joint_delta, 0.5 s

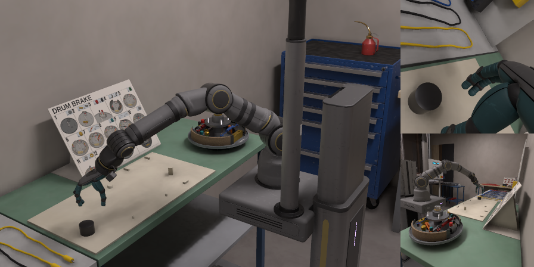R joints -49 47 15 65 -44 44 57, 417 495 955, -1 -1 -100, 90 44 -1, 56, tips 13 5 105, 20 74 106, 6 73 105. Torso joints 548. Base. Camera -596 1320 1689, 55 -74 -38, -81 -58 -3

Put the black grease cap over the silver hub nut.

R496576528407506488418501t500500500i500500500m500500500 B500500500
